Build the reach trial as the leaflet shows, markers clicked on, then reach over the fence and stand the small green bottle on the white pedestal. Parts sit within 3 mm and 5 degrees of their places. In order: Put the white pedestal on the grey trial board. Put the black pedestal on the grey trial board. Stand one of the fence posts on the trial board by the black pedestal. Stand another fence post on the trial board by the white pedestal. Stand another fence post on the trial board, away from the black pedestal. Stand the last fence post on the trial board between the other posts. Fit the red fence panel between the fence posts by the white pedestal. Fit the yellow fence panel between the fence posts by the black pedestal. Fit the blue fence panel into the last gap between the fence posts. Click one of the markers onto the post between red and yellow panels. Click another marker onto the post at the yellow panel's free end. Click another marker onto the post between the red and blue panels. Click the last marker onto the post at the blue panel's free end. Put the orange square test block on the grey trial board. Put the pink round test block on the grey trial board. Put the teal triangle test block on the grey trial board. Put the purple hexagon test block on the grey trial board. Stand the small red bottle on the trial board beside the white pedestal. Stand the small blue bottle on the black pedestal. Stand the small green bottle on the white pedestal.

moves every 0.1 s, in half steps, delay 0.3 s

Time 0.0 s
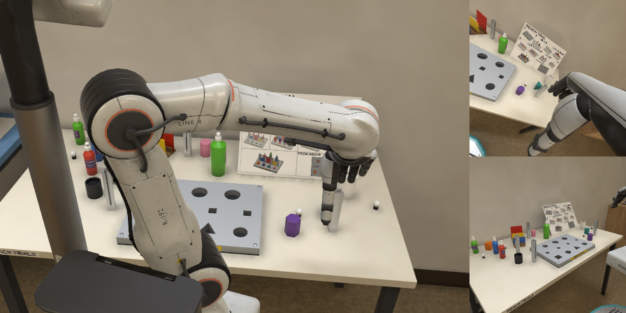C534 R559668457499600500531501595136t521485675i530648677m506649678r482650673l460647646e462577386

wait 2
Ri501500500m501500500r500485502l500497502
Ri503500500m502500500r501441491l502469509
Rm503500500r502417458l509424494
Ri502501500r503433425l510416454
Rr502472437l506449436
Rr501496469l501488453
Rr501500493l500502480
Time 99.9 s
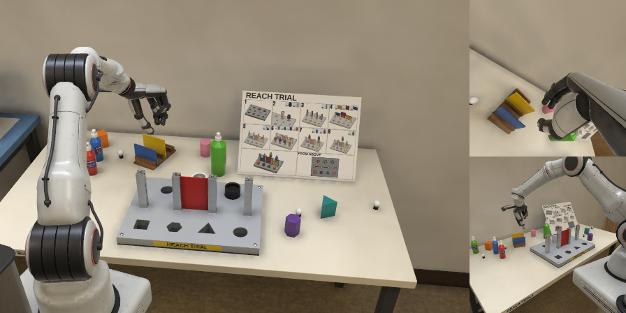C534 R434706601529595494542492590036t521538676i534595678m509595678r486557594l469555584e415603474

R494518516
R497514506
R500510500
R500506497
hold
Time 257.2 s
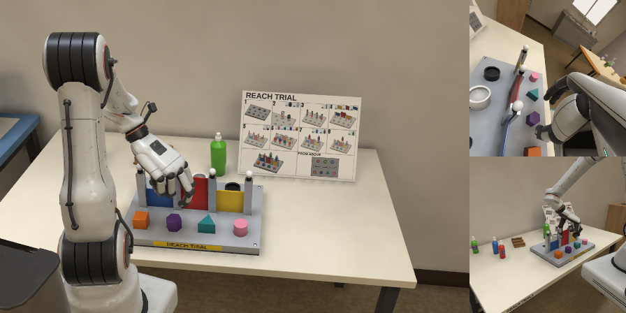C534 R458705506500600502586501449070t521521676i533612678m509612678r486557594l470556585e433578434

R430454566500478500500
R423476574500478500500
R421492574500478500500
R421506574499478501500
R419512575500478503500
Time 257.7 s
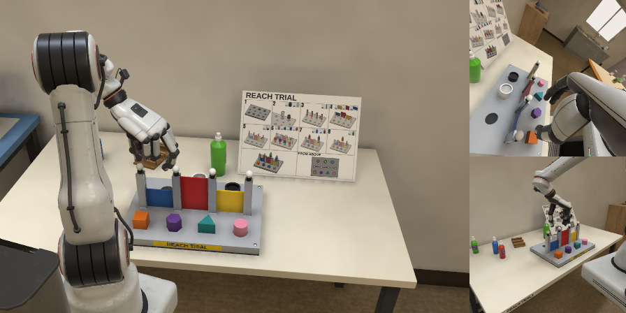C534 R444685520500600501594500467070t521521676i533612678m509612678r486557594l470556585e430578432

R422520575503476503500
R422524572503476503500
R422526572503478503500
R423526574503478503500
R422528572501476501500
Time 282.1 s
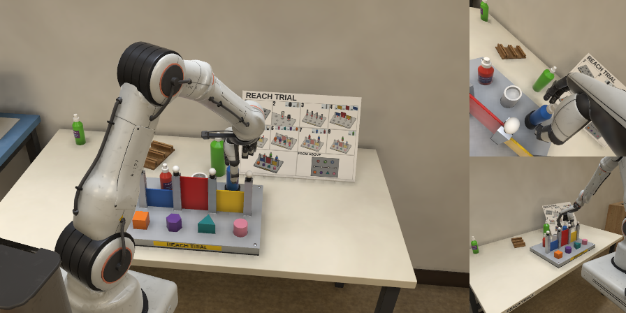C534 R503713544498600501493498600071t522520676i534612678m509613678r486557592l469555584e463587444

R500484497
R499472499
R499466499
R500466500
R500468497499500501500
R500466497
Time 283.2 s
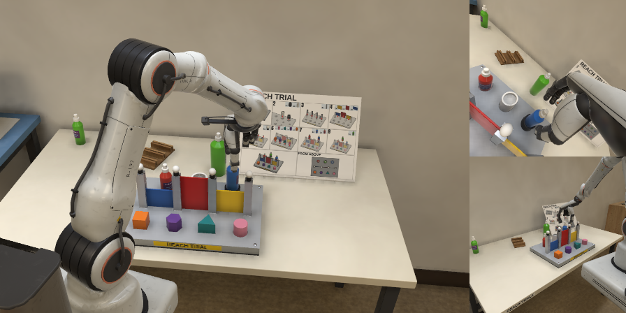C534 R503701544498600501493499600071t522520676i534612678m509613678r486557594l470555585e460584439

R442470534
R419480546
R407490553
R401494557
R403496555
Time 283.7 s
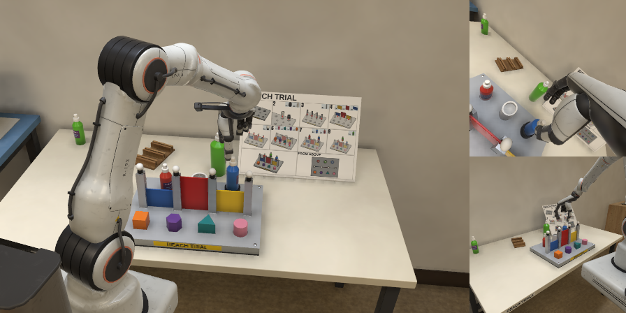C534 R495692550498600501493499600071t522520676i534612678m509613678r486557594l470555585e454582438

R403498555
R404500556
R403500555
R407500553
R413498549503500500500
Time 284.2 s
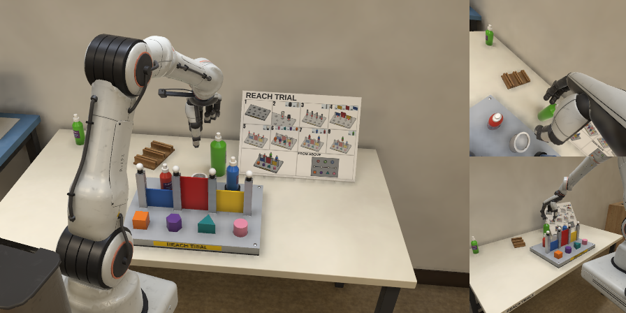C534 R471692564498600500493500600071t522520676i534612678m509613678r486557594l470555585e448583443

R429500541
R448498528
R470498516
R486496506
hold
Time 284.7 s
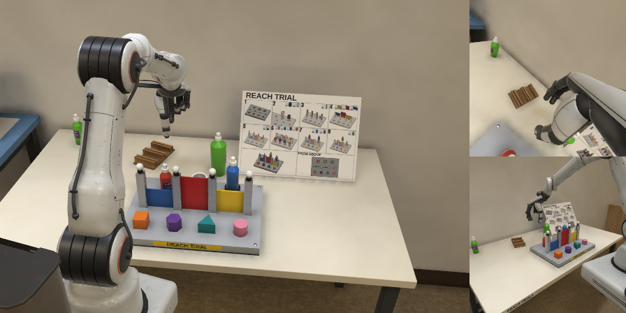C534 R447692578499600500493500600071t522520676i534612678m509613678r486557594l470555585e442587451

hold
R503498497500500500500
R503498497
B501503500
B503512500
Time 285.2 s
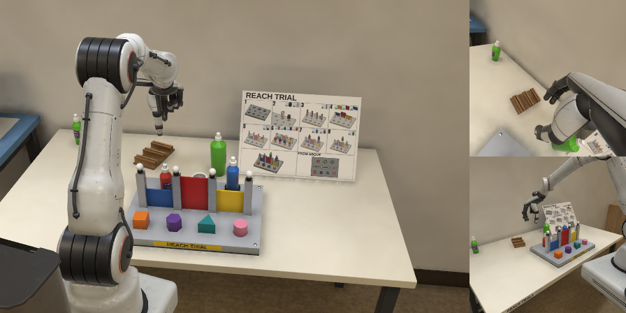C534 R443692581499600501493499600071t522520676i534612678m509613678r486557594l470555585e441587453

B506527500
B508541500
B510550499
B511552499
B511549500
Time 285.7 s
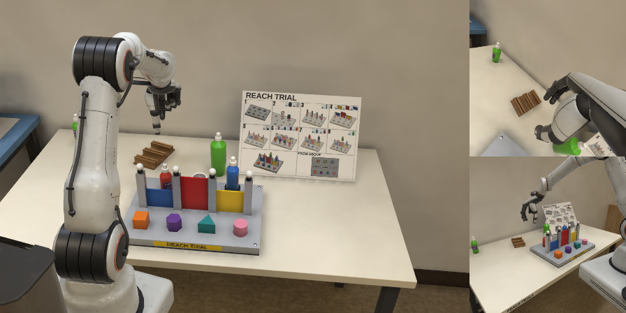C534 R439692583498600501493499600071t522520676i534612678m509613678r486557594l470555585e436587456

B508539500
B505524500
hold
hold
hold
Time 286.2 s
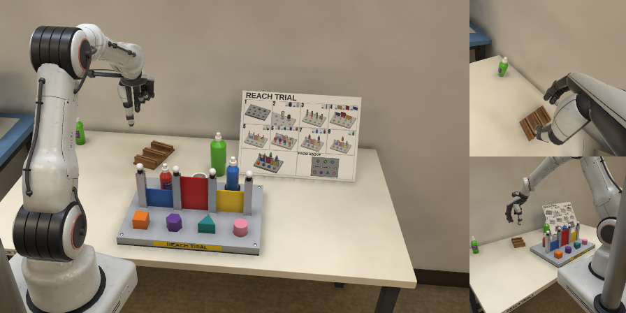C534 R416693597499600500493500600071t522520676i534612678m509613678r486557594l470555585e413587469

hold
hold
hold
hold
R483500507
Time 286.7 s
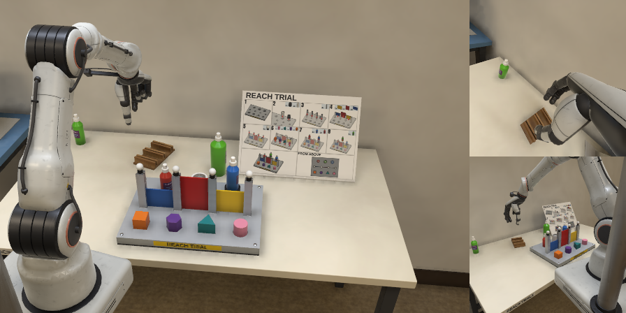C534 R415692598499600500493500600071t522520676i534612678m509613678r486557594l470555585e412587470

R463504520
R437508535
R420508544
R409510550
R408510552
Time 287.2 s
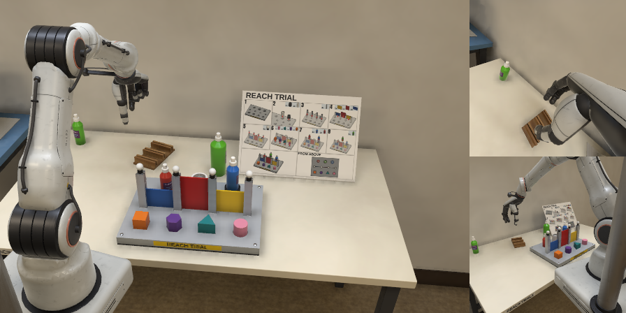C534 R411693600499600500493500600071t522520676i534612678m509613678r486557594l470555585e410589472

R408510552
R408510552
R408512552503500500500
R408512552
R409516550
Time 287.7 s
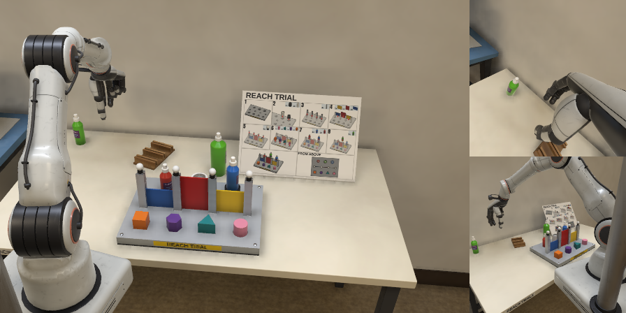C534 R387697614499600499493501600071t522520676i534612678m509613678r486557594l470555585e402598483

R415518547
R430520539
R446520530
R467520519
R484518509
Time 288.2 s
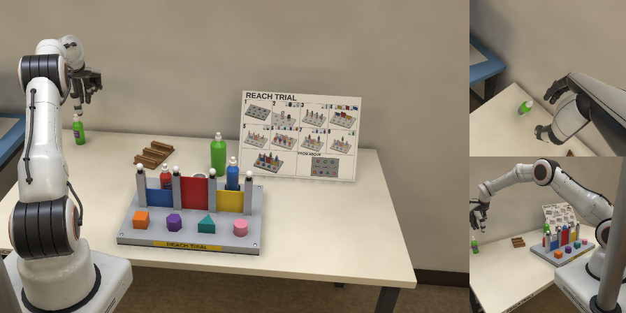C534 R361702629500600499493501600071t522520676i534612678m509613678r486557594l470555585e389619498

R495514503
R500510500
R501506499
hold
hold
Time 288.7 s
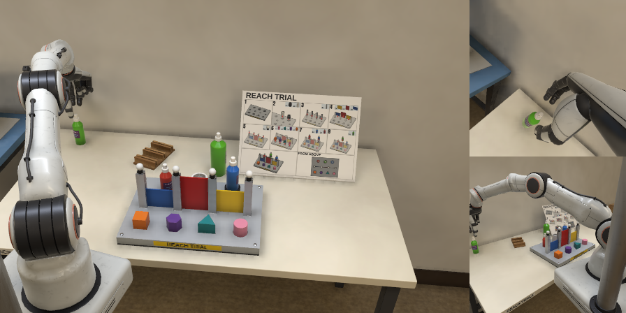C534 R354707634500600500493500600071t522520676i534612678m509613678r486557594l470555585e387625501

hold
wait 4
R504496496
hold
hold
hold
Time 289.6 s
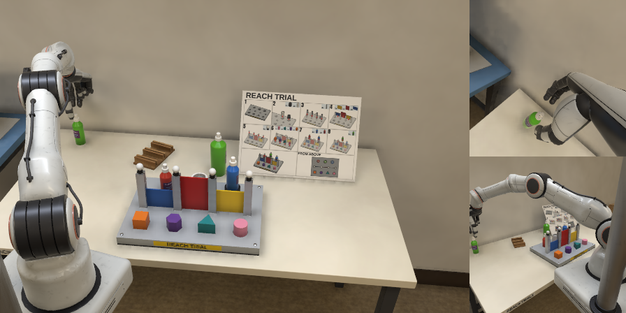C534 R354708634500600500493500600071t522520676i534612678m509613678r486557594l470555585e387625501

R501510499499498499500t500503500i500497500m500497500
R501524499t500505500i500495500m500495500
R503540500i500495500m500495500
R504548498t500504500i500495500m500495500
R503550497t500504500i500495500m500495500
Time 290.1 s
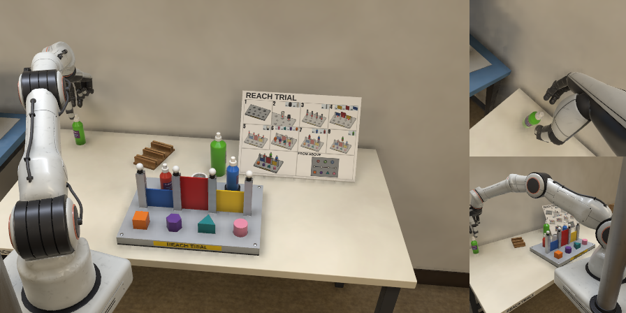C534 R355710634500600500492500600068t522522676i534610678m509611678r486557594l470555585e387627502

R501540499i500495500m500495500
R500528497t499504500i500495500m500495500
R501522496t499504500i500495500m500495500
R500514497t500504500i500495500m500495500
R501508499t500504500i500495500m500495500
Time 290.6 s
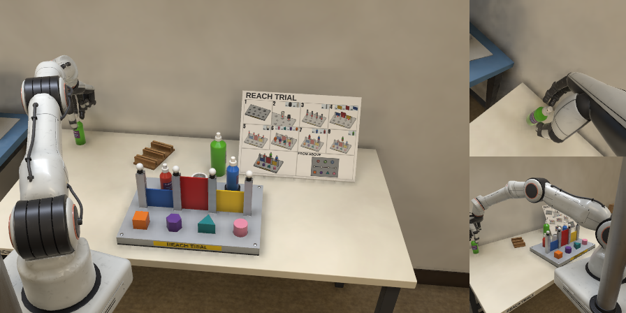C534 R355721634500600499492501600054t522528676i534603678m509603678r486557594l470555585e386631503

R501504499t500504500i500495500m500495500
Rt500504500i500495500m500495500
Rt500504500i500495500m500495500
Rt500504500i500495500m500494500
Rt500499500i499500500m500498500
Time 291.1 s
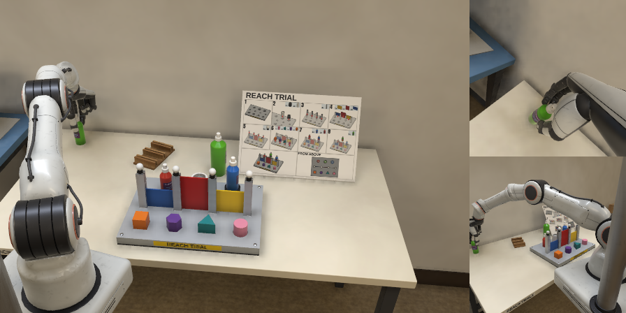C534 R355726634500600500492500600040t521534676i534595678m509595678r486557594l470555585e386632504

Rt501512497i499495498m499495497r500500498l500500498
Rt502526493i498489496m499489495r500500496l500500496
Rt502527492i499488496m499489495r500500496l501501496
Rt502523494i499489497m500490496r500500496l501501496
Rt502524494i498488497m500489496r500500496l501501496
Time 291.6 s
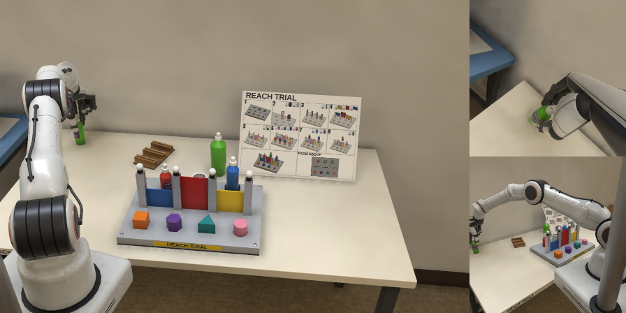C534 R355726634500600500492500600033t522536676i533591678m509590678r486557593l470555584e386632504

R503494497t502525493i498487496m500488495r500501496
R504482496r500501496l500501497
R509470492r499501496l500501497
R530460478t502527492i497486496m499487495r499501496l500501497
R554460460t503529491i497485495m499486494r499501497l500501497
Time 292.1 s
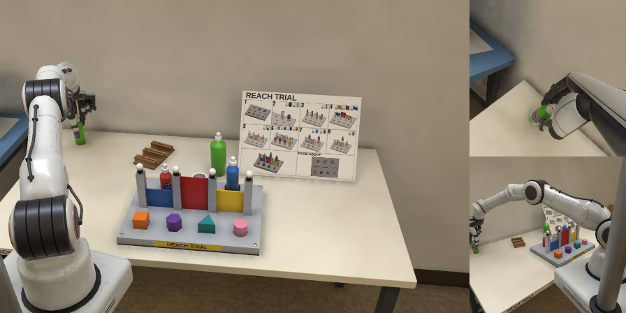C534 R355726634500600500492500600030t521538676i534590678m509590678r486557586l470557578e386632504

R576462445t503533490i497483495m499484494r500502498l500501498
R586466437r500502498l500501498
R591470434
R591472434r499502499
R593476432
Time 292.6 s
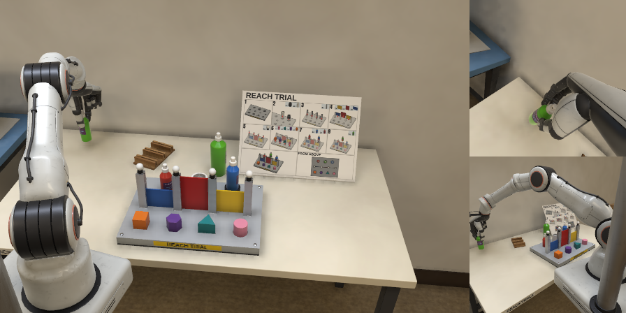C534 R368717625500600501492499600030t521539676i534590678m509589678r486560581l469559573e394612495

R593476432
R593476435
R593478435
R594480434
R594478434
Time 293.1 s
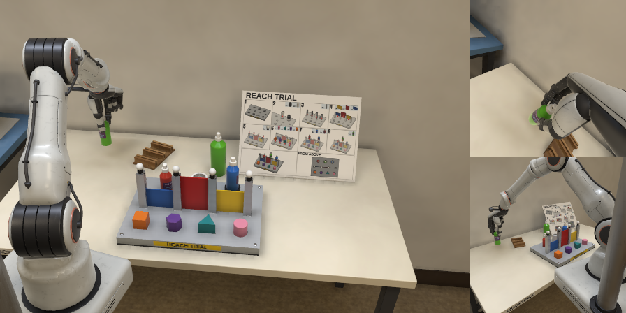C534 R389711609500600501492499600030t521539676i534590678m509590678r485561579l469559572e402598483

R594478434
R591478434
R591478434
R594478434
R594480434
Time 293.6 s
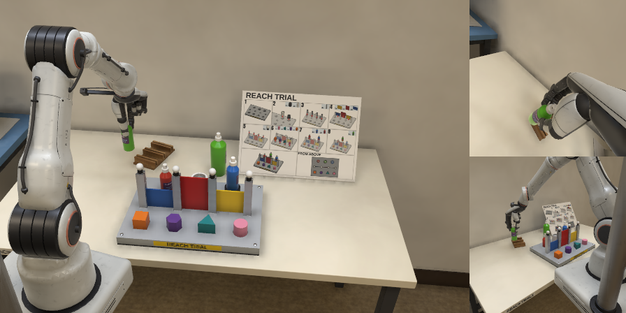C534 R414705592500600501492499600030t521539676i534590678m509589678r485561579l469559572e411587470

R593480435
R591480434499502499500
R593480432
R591482434
R593484435
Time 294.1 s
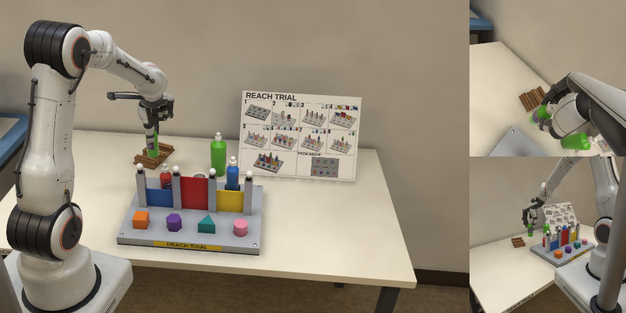C534 R438700574499600501492499600030t521539676i534590678m509589678r485561579l469559572e418581457

R593486435
R591490434
R578496443496500499500
R561502455
R540512474
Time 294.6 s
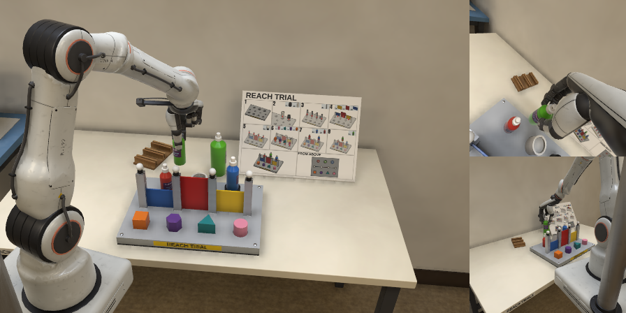C534 R463695557500600501493499600030t521539676i534590678m509589678r485561579l469559572e422579448

R520522486
R507522495
R501514499
hold
hold
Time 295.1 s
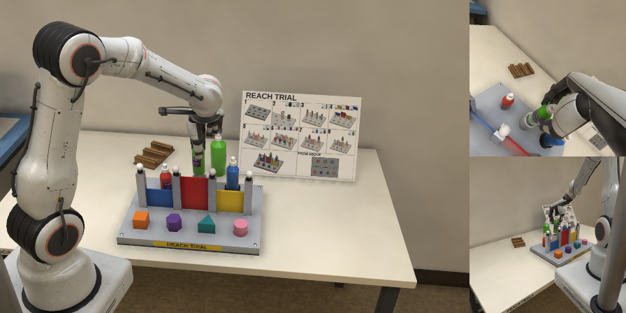C534 R476698547500600500493500600030t521539676i534590678m509589678r485561579l469559572e426579447

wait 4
R499498499
R497500500
hold
hold
hold
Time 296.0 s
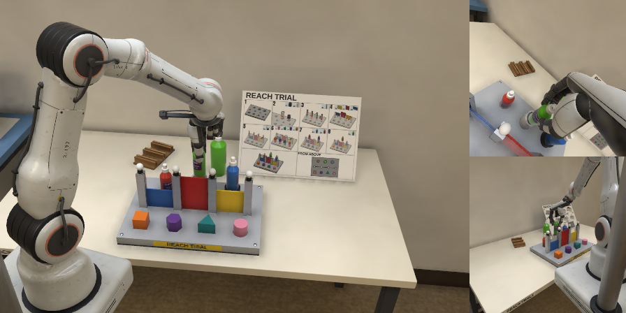C534 R477700547500600500493500600030t521539676i534590678m509589678r485561579l469559572e427580447

R499500499
R497504500501500501500
R497508500502500504500
R499508499
R500508500
R499508499
R500508497
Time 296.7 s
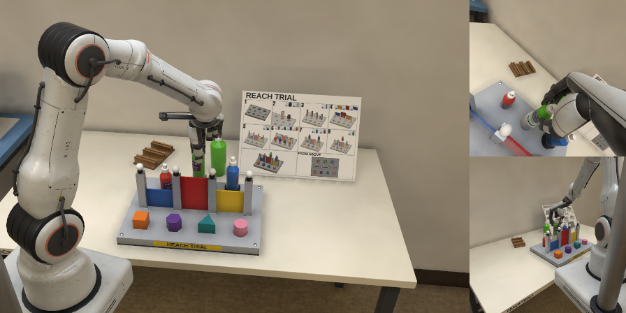C534 R476701547499600500493500600030t521539676i534590678m509589678r485561579l469559572e428580448

R500510497
R500510497
R499506499
hold
hold
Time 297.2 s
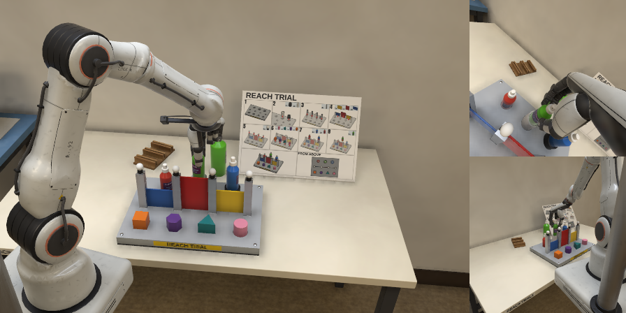C534 R476704547498600500493500600030t521539676i534590678m509589678r485561579l469559572e429581450

hold
R500500497t501517496i499491497m500492497
Rt499500500i500499500m500499500
Rt500499500i500501500m500501500
R499500499t500499500i500502500m500502500
Rt500499500i500502500m500502500
Rt500498500i500503500m500502500
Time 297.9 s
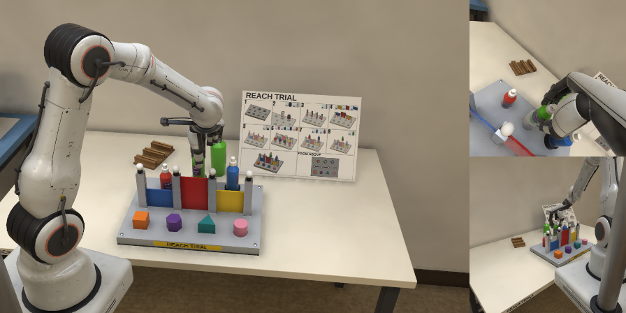C534 R476705547498600500493500600032t521537677i534591678m509590678r485561579l469559572e429581450

Rt500492500i500509500m500511500r500497504l501498505
Rt500489500i500513500m500515500r500498504
Rt500493500m500511500r500497509l501498508
Rr500499506l501499506
Rr500500505l500500504
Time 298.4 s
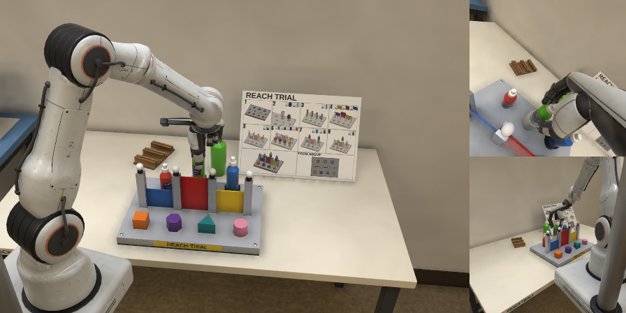C534 R476706547498600500493500600047t521531677i534599678m509599678r485559582l469558575e429581450

Rr500500503l500500502
Rr500500503l500500502
Rl501500502
Rr500499502l501500502
Rl501499501
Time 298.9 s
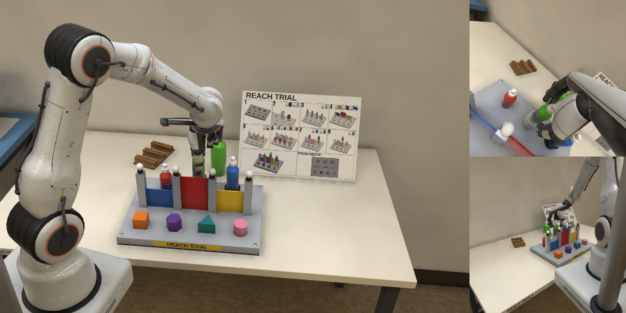C534 R476706547498600500493500600059t521526677i534606678m509607678r486558591l469556583e429581450

R501490499r500499501
R500480497
R499472499
R499470499
R499468499
R500468497
R500468497
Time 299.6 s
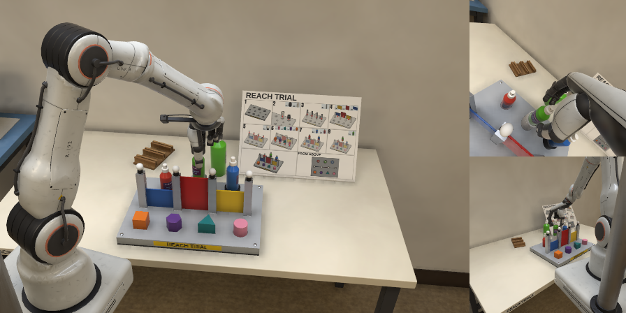C534 R476702547498600500493500600059t521526677i534607678m509607678r486557593l470555584e428581449

R499468499
R499468499
R499468499
R494466489
R486462474
